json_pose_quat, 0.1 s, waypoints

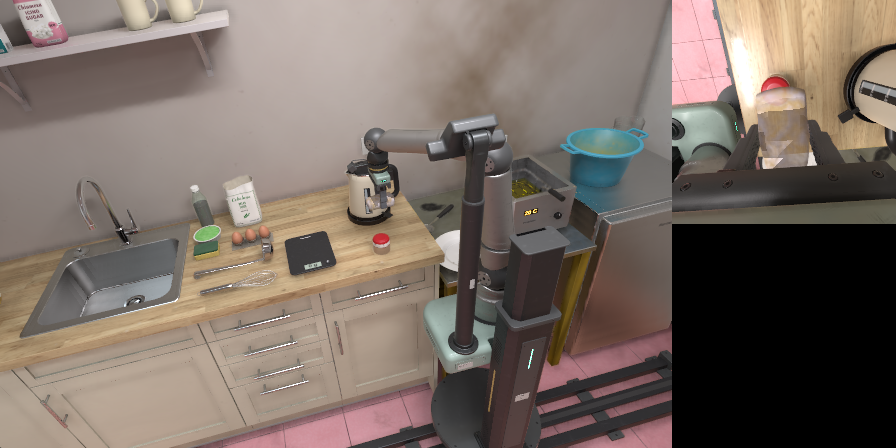R 343 268 1114, 0 0 -100, 100 0 0, 53. Base. Camera -825 566 1876, 82 -9 -57, -20 -97 -13
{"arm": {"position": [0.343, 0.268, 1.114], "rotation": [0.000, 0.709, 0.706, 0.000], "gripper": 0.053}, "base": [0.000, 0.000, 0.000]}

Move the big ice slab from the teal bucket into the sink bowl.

{"arm": {"position": [0.344, 0.267, 1.114], "rotation": [-0.002, 0.708, 0.706, 0.000], "gripper": 0.043}, "base": [-0.001, 0.037, 0.000]}
